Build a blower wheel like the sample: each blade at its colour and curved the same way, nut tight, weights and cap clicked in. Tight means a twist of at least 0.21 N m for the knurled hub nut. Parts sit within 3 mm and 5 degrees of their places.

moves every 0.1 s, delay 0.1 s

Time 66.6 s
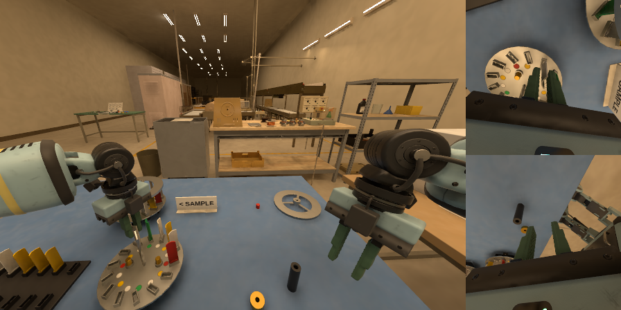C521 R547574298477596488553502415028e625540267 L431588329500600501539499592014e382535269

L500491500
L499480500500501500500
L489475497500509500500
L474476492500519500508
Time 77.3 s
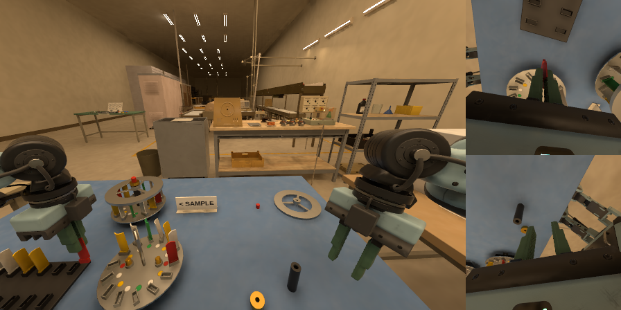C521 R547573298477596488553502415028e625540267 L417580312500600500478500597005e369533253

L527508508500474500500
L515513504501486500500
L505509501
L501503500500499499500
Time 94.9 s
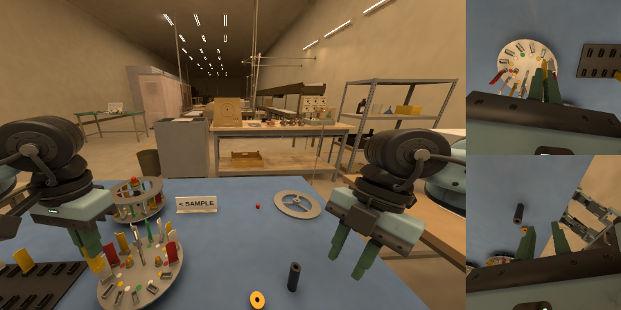C521 R547574298477596488553502415028e625540267 L432575300499600500402500518005e370538257

L500524500
L500512500
hold
hold
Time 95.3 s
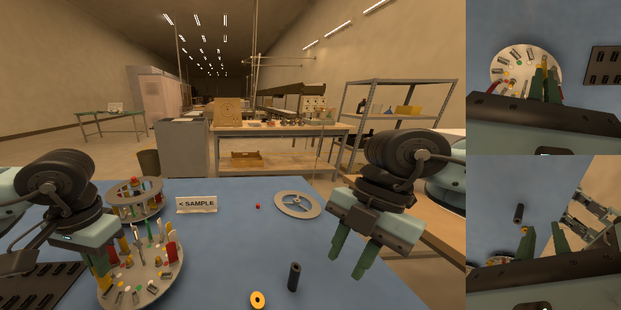C521 R547573298477596488553502415028e625540267 L432584300500600500402500519005e370541257

L500500500
hold
L499503499501500500500
L499505499
L499506500501500500500
L500506500
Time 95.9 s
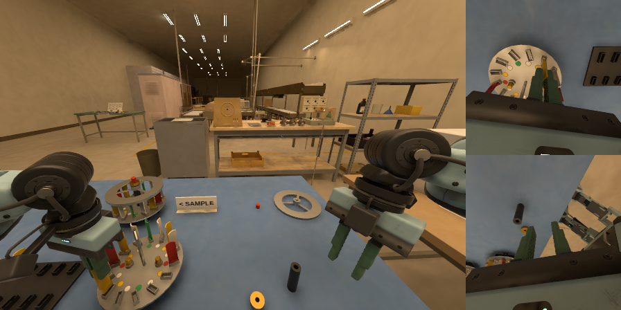C521 R547574298477596488553502415028e625540267 L432586300500600501402499519005e369542256

L500507500
L500508500
L500506500
hold
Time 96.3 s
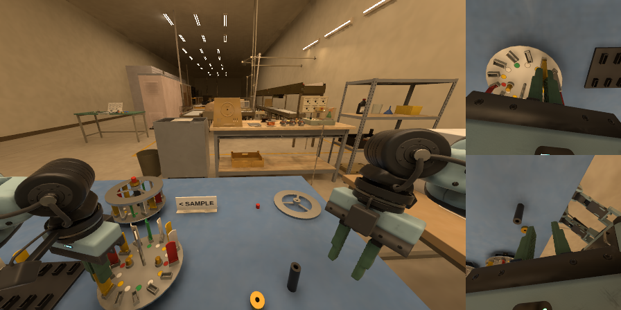C521 R547574298477596488553502415028e625540267 L432588300500600501402499519005e369543256

hold
L500501500500500500514
L500501500500500500509
hold
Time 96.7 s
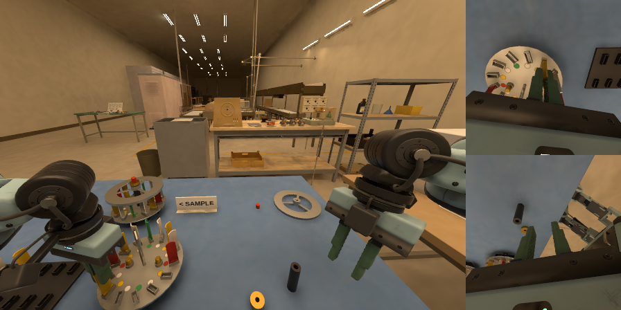C521 R547574298477596488553502415028e625540267 L432588300500600501402499519014e369544256

hold
L500493500
L500482500
L494475501500493500500e500488497
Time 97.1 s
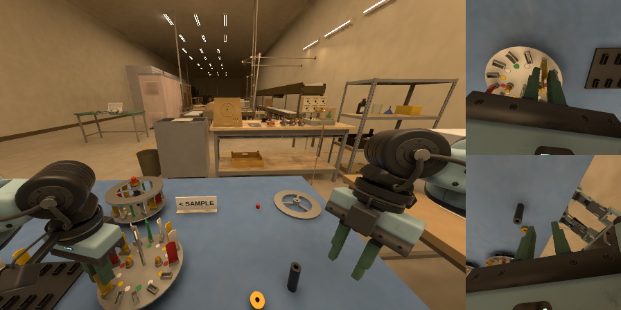C521 R547574298477596488553502415028e625540267 L432585300500600501402499519014e369542256

L484474503500480500500e496489492
L473480505500468500508e491494486
L466492506500461500500e490498484
L462500506500456500500e487502480
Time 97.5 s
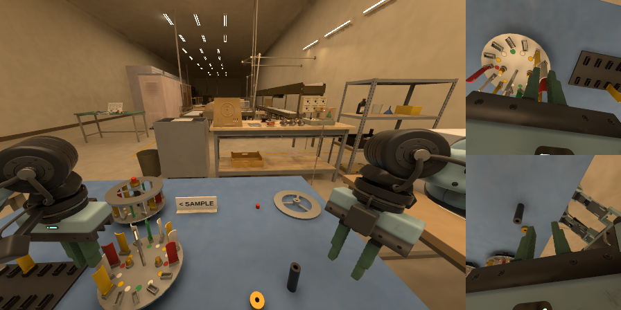C521 R547574299477596488553502415028e625540267 L421577302499600501403500477022e366539251

L462502506500455500500e489503482
L462502506500455500500e491502484
L462502506500455500500
L462502506500455501500
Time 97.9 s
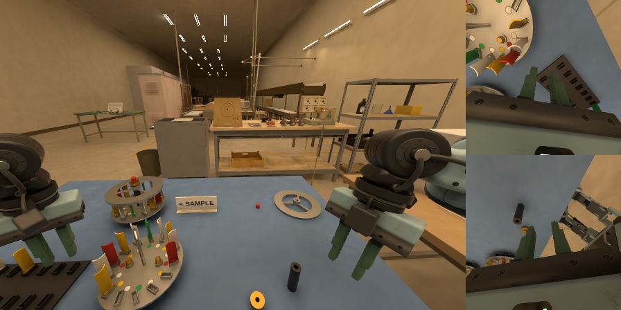C521 R547573298477596488553502415028e625540267 L405578305500600501439500420022e361541243

L462503506500455501500
L463502507500456500500
L463501507500456500500
L462502506500455501500e497500493
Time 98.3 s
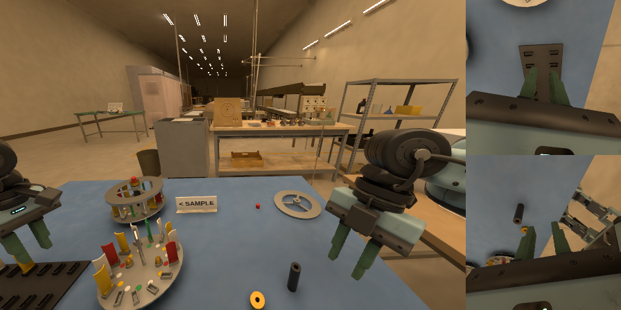C521 R547573298477596488553502415028e625540267 L391578307500600500494500400022e359543239

L462502506500455501500e497499492
L462502506501455501500e498499495
L462502506500455501500
L463502507500455500500
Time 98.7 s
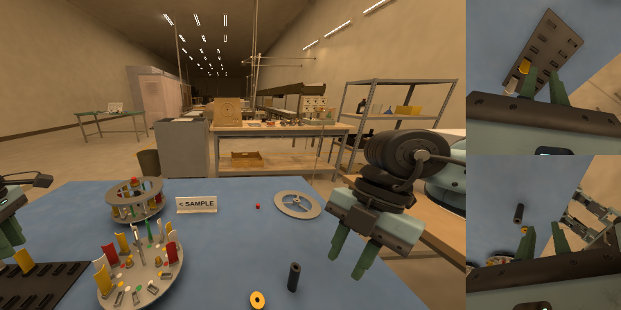C521 R547574298477596488553502415028e625540267 L374579310500600500558500419022e358543237

L463502507501455500500
L463503506501456501500
L463505506500456501500
L470509505500463501500
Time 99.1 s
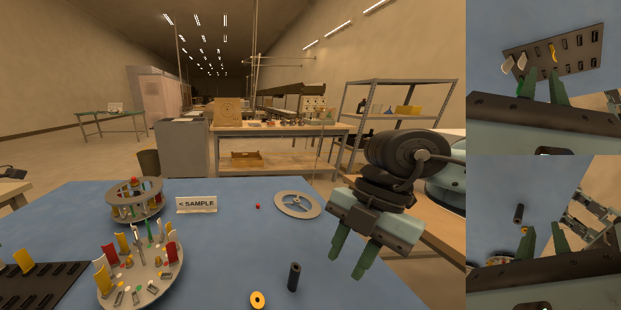C521 R547574298477596488553502415028e625540267 L358580313500600500596500474022e359543239

L481514503500477501500
L490513502500488501500
L496507501
hold
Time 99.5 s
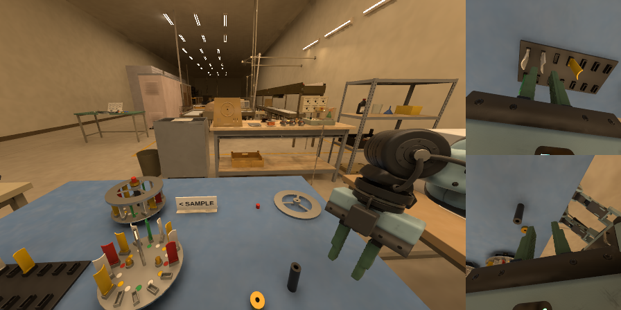C521 R547574298477596488553502415028e625540267 L350585315500600500600500505022e359545239

hold
L500508501501500500500
L500516501
L499519501501500500500
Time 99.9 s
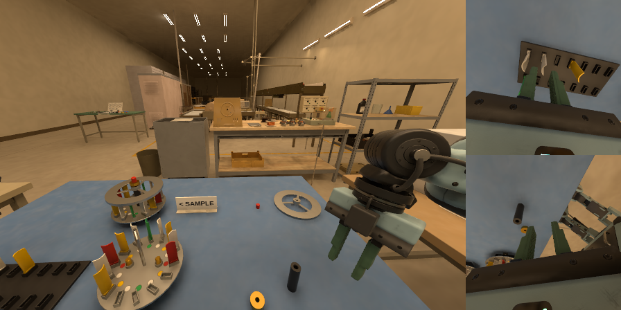C521 R547574299477596488553502415028e625540267 L350588315500600501600500505022e359546239

L500518500
Re500501500 L500513500e499500498
L500508500500500500478
hold
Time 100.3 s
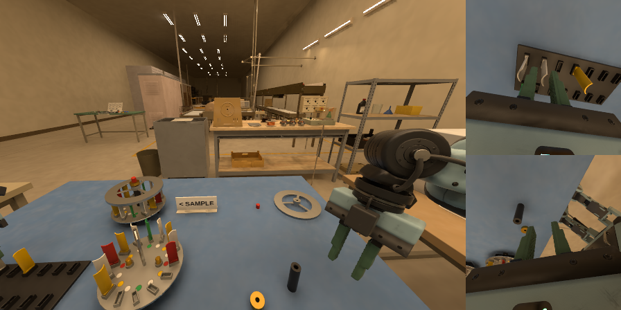C521 R547573298477596488553502415028e625540267 L350594315500600501600500505012e358547238

hold
hold
L500499500
L500494500
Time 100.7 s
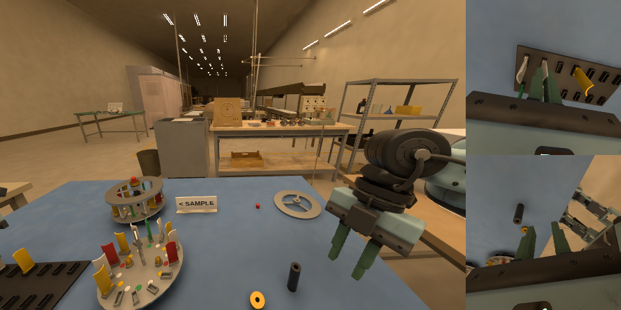C521 R547573298477596488553502415028e625540267 L350595315500600501600500505005e358547238

L500487500
L501476500
L504466500500503500500
L515461498500514500500
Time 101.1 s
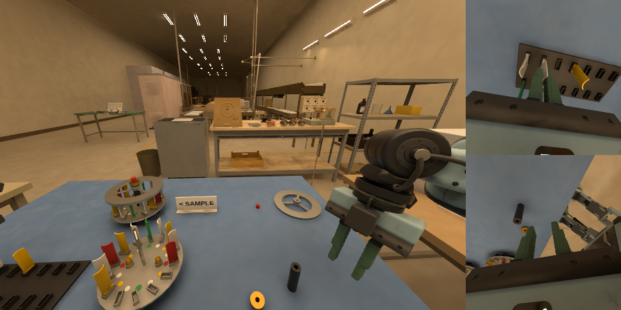C521 R547573298477596488553502415028e625540267 L351585315500600501600500503005e359544239

L527462495499525500500
L538473493499535500500
L544486492499542499500
L546494491500544499500e499497497
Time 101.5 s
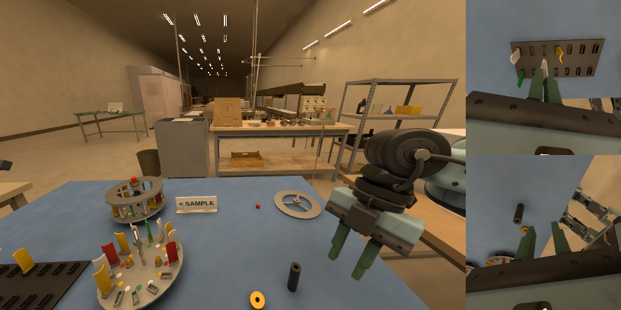C521 R547573298477596488553502415028e625540267 L363573313499600501593501463005e359541238

L547496491500544499500e500495498
L547495491500544499500
L547495491499544499500
L547496491499544499500
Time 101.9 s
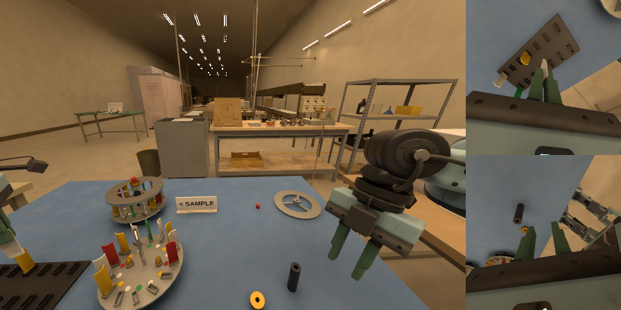C521 R547574299477596488553502415028e625540267 L386571308500600501543501410005e360540239

L547496491499544499500
L547495491500544499500
L547495491500544499500e509492515
L547495491500543500500
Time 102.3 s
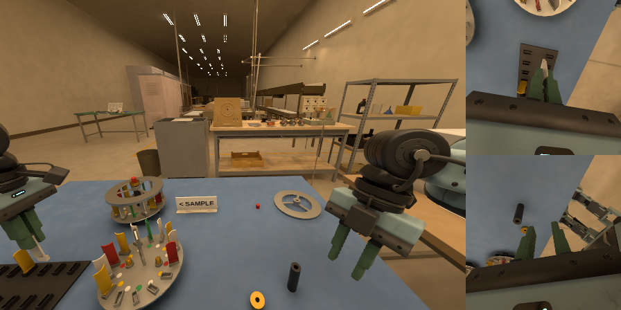C521 R547574299477596488553502415028e625540267 L406569304500600500478500403005e363538244

L547494491500544500500
L547495491499544499500
L546497491499544499500e516494522
L545503492500542500500e517495522
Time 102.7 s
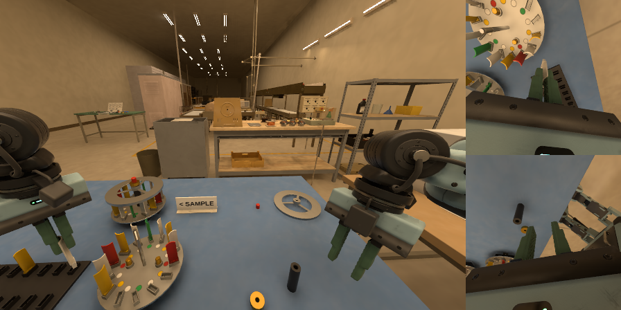C521 R547574298477596488553502415028e625540267 L426567300500600500422500437005e369535254

L541512492500538500500e516500521
L529526495500527499500e509508514
L514537498500514499500
L504534499
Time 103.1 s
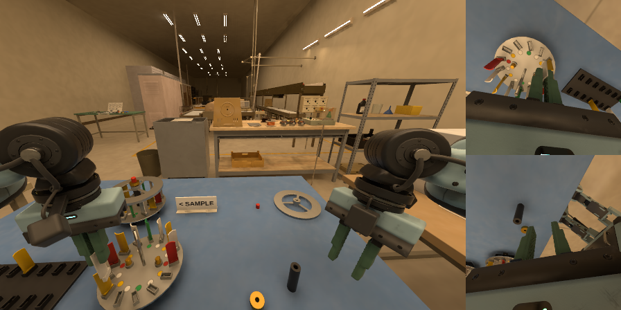C521 R547574298477596488553502415028e625540267 L439575297500600500404500473005e373538260

L500525499500501500500
L500513500
hold
L500500500
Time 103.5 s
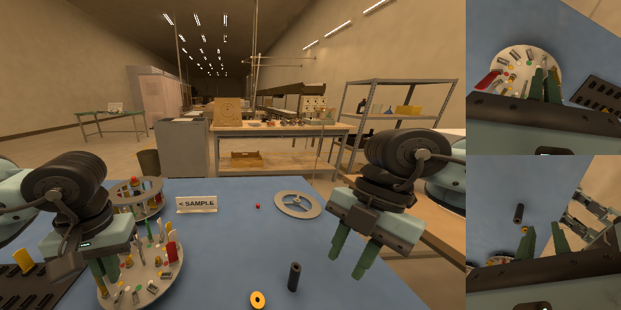C521 R547573298477596488553502415028e625540267 L439584297500600500403500475005e373541260

hold
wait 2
L499502500500497500500
L499504500499495500500
L499506500
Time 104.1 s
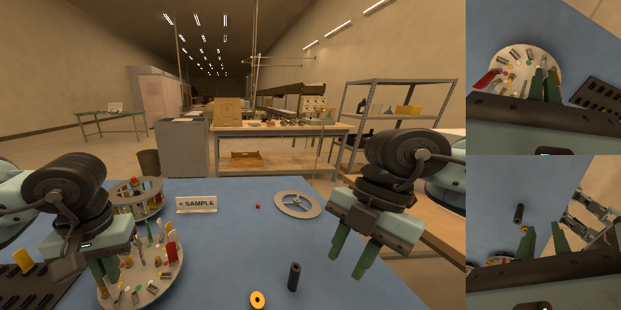C521 R547573298477596488553502415028e625540267 L439585297500600499404500471005e372541260

L500507500500499500500
L500508500
L500508500
L499506500
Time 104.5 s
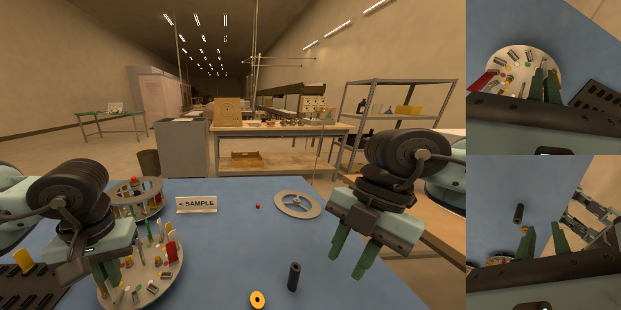C521 R547573298477596488553502415028e625540267 L439588297500600499404500470005e372543260

hold
hold
hold
L500501500500500500514
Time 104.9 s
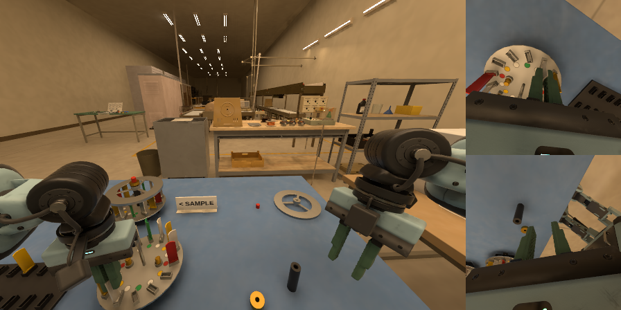C521 R547573298477596488553502415028e625540267 L439588297500600499404500470005e372543260

L500501500500500500509
hold
hold
hold
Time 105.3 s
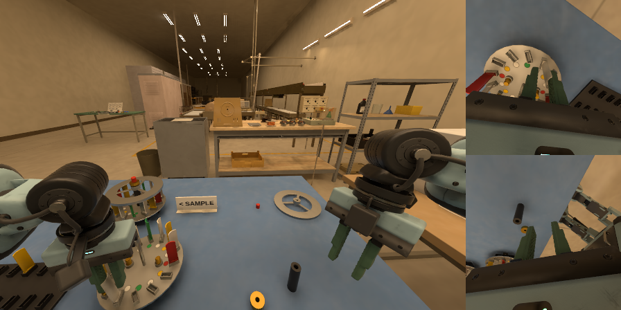C521 R547573298477596488553502415028e625540267 L439588297500600499404500470019e372543260

hold
hold
hold
L500494500
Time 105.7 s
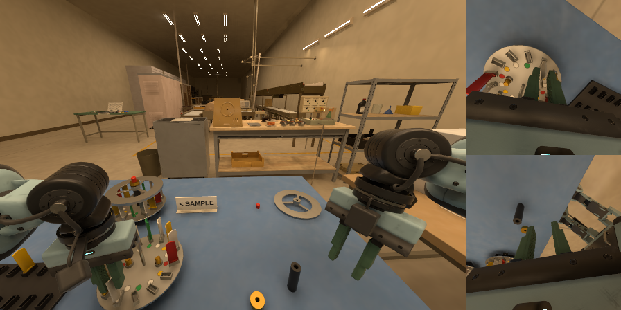C521 R547573298477596488553502415028e625540267 L439588297500600499404500470014e372543260

L500483500
L493476500500494500500e498488495
L481474500500483500500e492488487
L466480500500472500508e484493477
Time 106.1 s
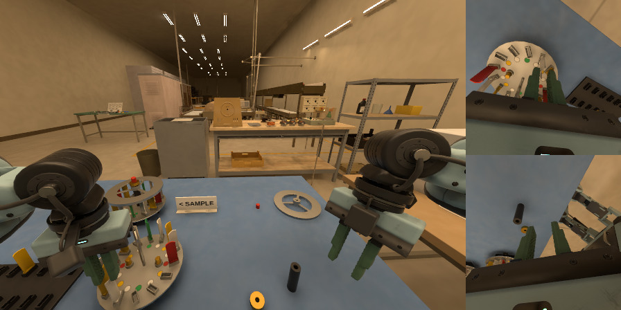C521 R547574299477596488553502415028e625540267 L435580297500600500409500460014e370539258

L455491500500463500500e479501470
L450499500500458501500e479505468
L449502500500456501500e481507468
L450502500500457500500e483506468
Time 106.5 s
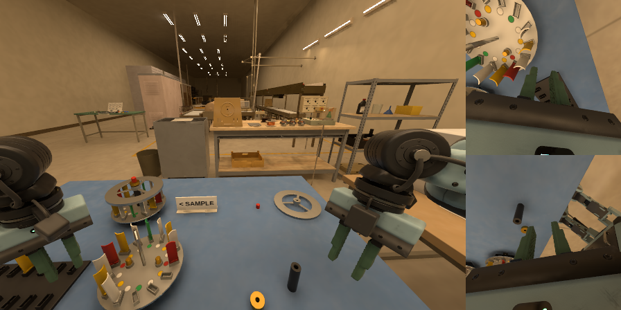C521 R547573298477596488553502415028e625540267 L415577297500600500448500415022e362541244

L449502499500457500500e486508471
L449503499500457501500e489508474
L449503500500457501500e491506476
L449502500500457501500
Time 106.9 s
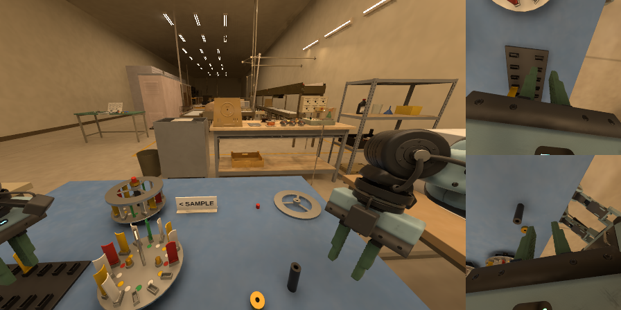C521 R547574298477596488553502415028e625540267 L393578297501600500511500401022e356544232

L449502499500457501500
L450503499500457501500
L450502500500457501500
L450502500500457501500
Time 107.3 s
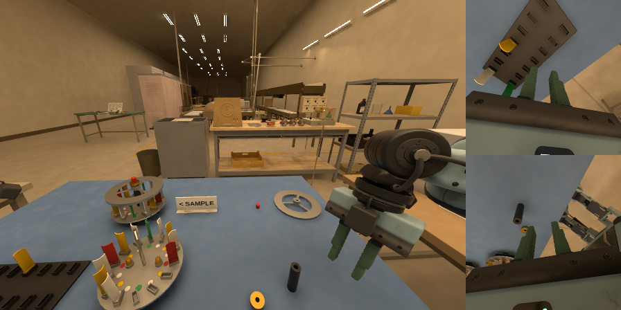C521 R547574298477596488553502415028e625540267 L368579297500600500575500434022e354546225

L449502499500457501500
L450504499500457501500
L452506500500459501500
L460510500500466501500
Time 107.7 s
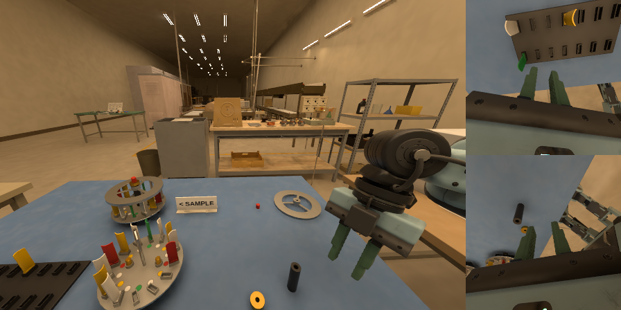C521 R547574298477596488553502415028e625540267 L349581297500600500599500484022e354548223

L475514500500479501500
L489513500500490501500
hold
L500501500
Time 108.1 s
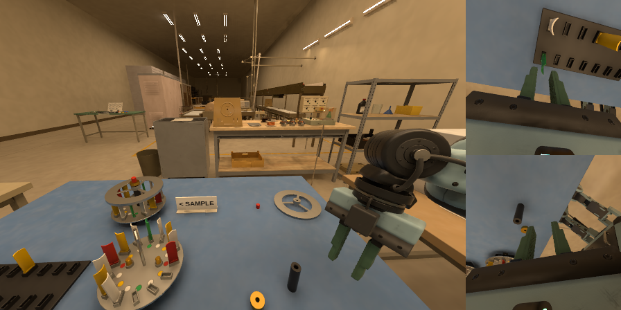C521 R547574298477596488553502415028e625540267 L342585297500600500600500505022e354549223

L500500501500500500500
hold
hold
L500508501
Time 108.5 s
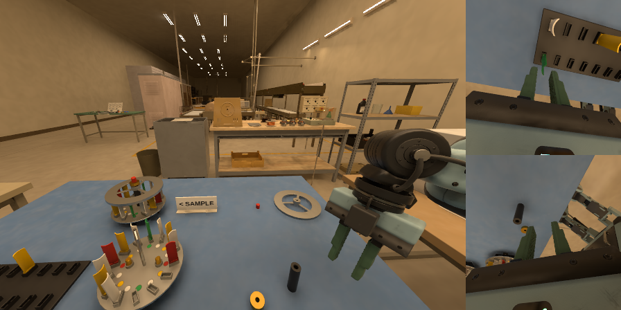C521 R547574298477596488553502415028e625540267 L342585297500600500600500505022e354549223

L500515501
L499519501501500500500
L499519500
L500513500
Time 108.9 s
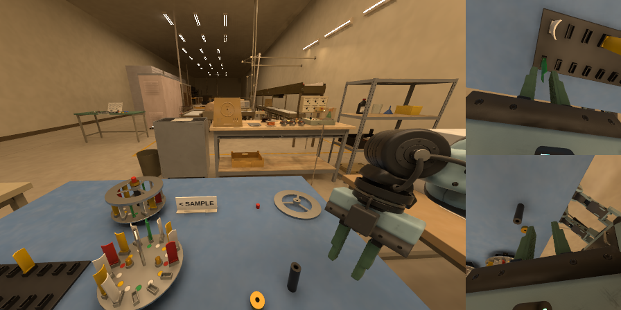C521 R547574298477596488553502415028e625540267 L342594297500600501600500505022e354550222

L500507500500500500478
L500503500
hold
hold
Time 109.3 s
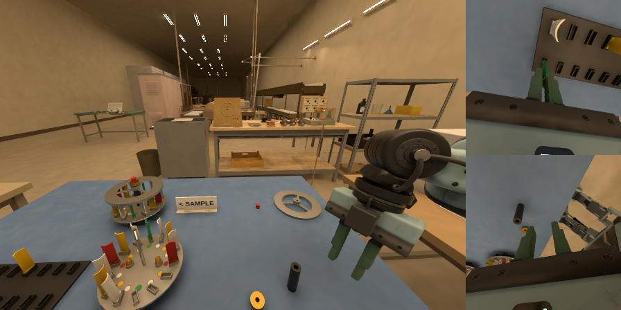C521 R547574298477596488553502415028e625540267 L342595297500600501600500505005e353550221

L500499500
L500494500
L502487500500501500500
L510481501500506500500
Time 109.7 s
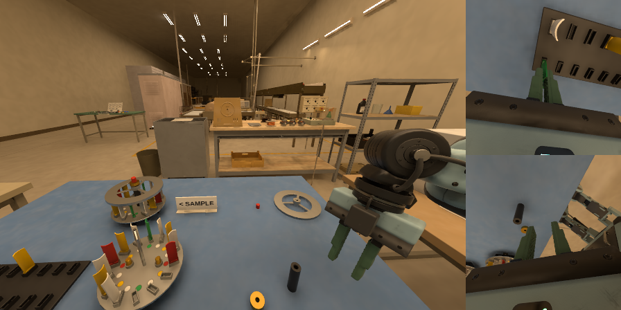C521 R547574298477596488553502415028e625540267 L342592297500600501600500505005e354550221

Re500500499 L520478501500514500500e501492501
L535480500500524500500
L547482500500531500500
L553486500499535500500
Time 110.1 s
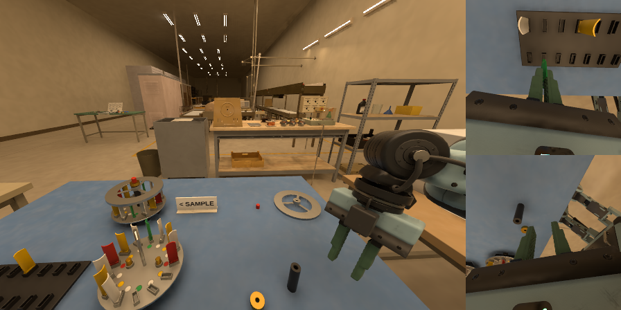C521 R547574299477596488553502415028e625540267 L359583297499600501594501466005e354548222

L553487501499536499500
L554488501499536499500
L554487501500536499500
L554487501500536499500e506490518
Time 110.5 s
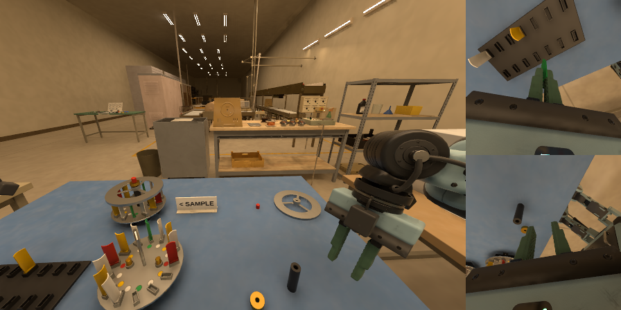C521 R547574299477596488553502415028e625540267 L379578297499600501568501426005e355546227

L554487501499536499500e507488520
L553487501499536499500
L553488500500536499500
L554487500500536499500
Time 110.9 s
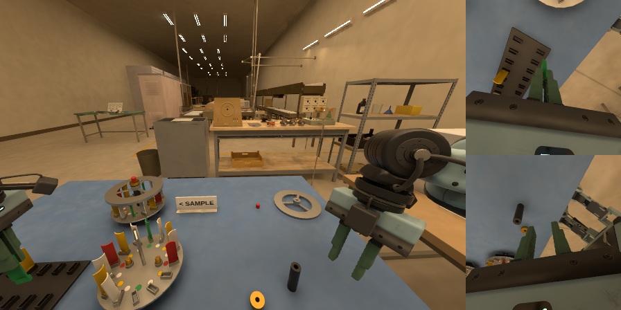C521 R547573298477596488553502415028e625540267 L402572297500600500519500402005e359541238

L554487500500536499500
L553487501500536500500e520485532
L554488501500536500500e523483532
L554488500500535499500
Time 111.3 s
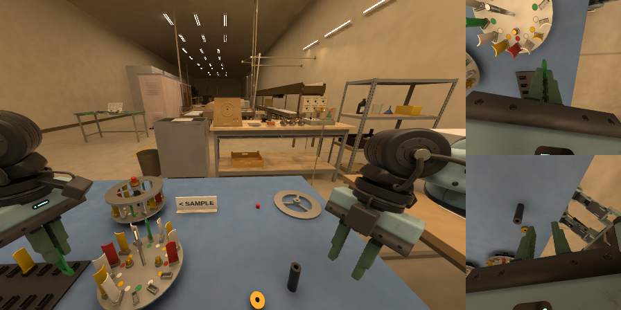C521 R547573298477596488553502415028e625540267 L429566297499600500459500409005e368534252

L552492500500534499500
L545505501500531500500
L536521501500524500500
L521533500500514499500
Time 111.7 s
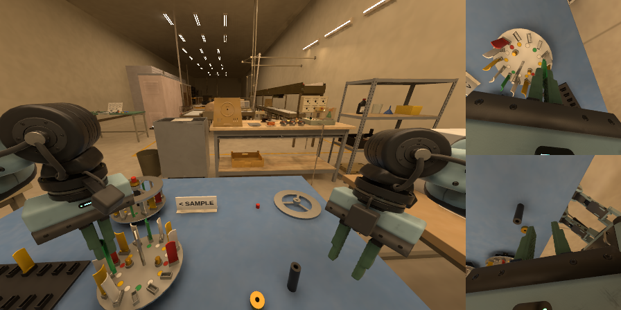C521 R547573298477596488553502415028e625540267 L447571297499600500425500433005e378533265

L508539500500506499500e499516504
L501534500e497512500
L499524500500500500500
L499512500
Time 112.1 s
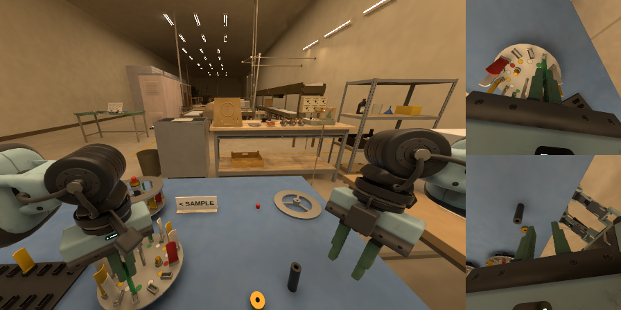C521 R547573298477596488553502415028e625540267 L447583297500600500424500436005e378539266

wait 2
L500500500
hold
L500503499
L499506499501501500500
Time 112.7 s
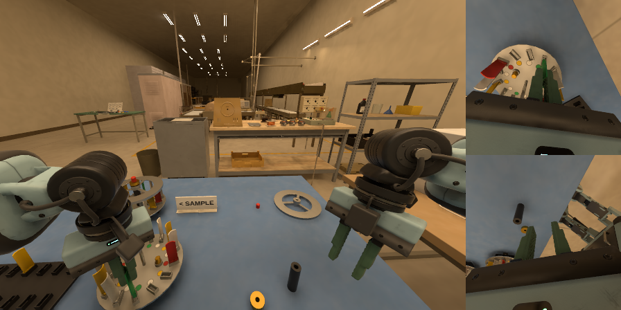C521 R547573298477596488553502415028e625540267 L447584297500600500424500435005e378540266

L499506499
L500506499
L500507500
L500509500
